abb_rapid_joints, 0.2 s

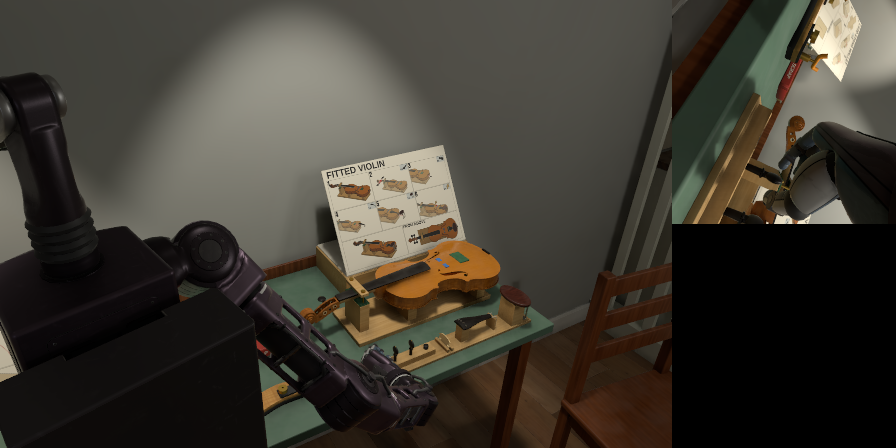R joints -40 21 48 50 -21 64 -23, 91 -566 48, 58 -77 -28, 81 57 13, 16, tips 12 20 104, 13 59 105, 5 37 63, -9 34 55, -18 33 50. Torso joints 805. Base. Camera -533 97 903, 66 -57 -49, -66 -75 -1
MoveAbsJ [-40.4,21.1,48.5,50.4,-21.3,64.4,-23.1], vmax, fine, tool0;
g_MoveTo 15.7;
Set_thumb [12.4,19.8,104.3];
Set_index [12.9,59.1,105.5];
Set_middle [5.3,36.9,62.6];
Set_ring [-8.7,33.9,55.0];
Set_little [-18.2,32.6,49.6];
Set_torso [804.6];
Set_base [0.0,0.0,0.0];

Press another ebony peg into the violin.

MoveAbsJ [-40.4,21.1,48.4,50.6,-21.3,64.1,-23.1], vmax, fine, tool0;
g_MoveTo 14.9;
Set_thumb [12.4,20.0,104.2];
Set_index [12.6,59.6,105.3];
Set_middle [5.2,36.4,62.0];
Set_ring [-8.7,33.8,55.1];
Set_little [-18.2,32.6,49.1];
Set_base [0.1,-0.1,0.0];
